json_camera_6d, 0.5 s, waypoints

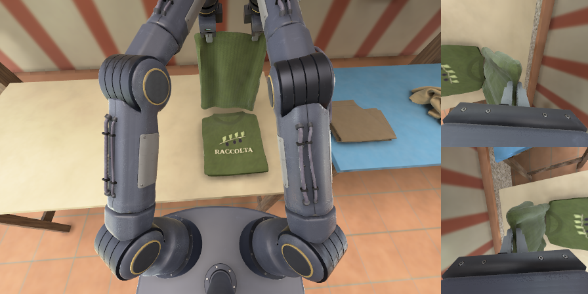R 121 -392 616, 7 5 100, 6 100 -5, 7. L -39 -383 610, 0 5 100, -6 -100 5, 8. Base. Camera 732, 0 -52 -86
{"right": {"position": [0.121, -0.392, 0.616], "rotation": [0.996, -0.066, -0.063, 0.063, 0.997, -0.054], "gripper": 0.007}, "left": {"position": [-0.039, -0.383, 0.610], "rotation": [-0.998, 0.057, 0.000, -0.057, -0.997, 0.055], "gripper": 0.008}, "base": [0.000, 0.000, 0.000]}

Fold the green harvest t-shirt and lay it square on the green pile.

{"right": {"position": [0.121, -0.392, 0.616], "rotation": [0.996, -0.068, -0.064, 0.064, 0.997, -0.052], "gripper": 0.004}, "left": {"position": [-0.040, -0.383, 0.609], "rotation": [-0.998, 0.058, -0.001, -0.058, -0.997, 0.053], "gripper": 0.006}, "base": [0.000, 0.000, 0.000]}
